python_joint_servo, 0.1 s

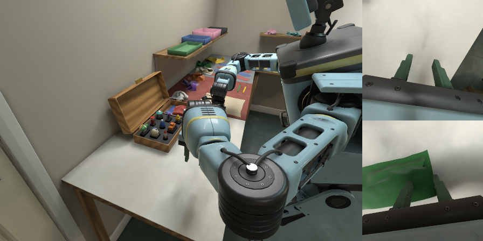R joints 103 34 -102 117 73 -78 89, 394 -118 810, -1 1 -100, -6 -100 -1, 43. L joints 106 65 -91 128 81 -86 -25, 389 280 894, 0 1 -100, -100 -3 0, 43. Torso joints 424. Base. Camera 267 738 1374, 30 -78 -55, -93 -38 3
right.servo_j([1.797, 0.597, -1.785, 2.037, 1.273, -1.353, 1.546])
right.gripper.move(0.043)
left.servo_j([1.851, 1.127, -1.588, 2.230, 1.422, -1.494, -0.429])
left.gripper.move(0.043)
torso.move(0.424)
base.move(0.000, 0.000, 0.000)

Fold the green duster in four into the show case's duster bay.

right.servo_j([1.790, 0.597, -1.788, 2.023, 1.267, -1.346, 1.535])
left.servo_j([1.851, 1.126, -1.588, 2.229, 1.422, -1.494, -0.429])
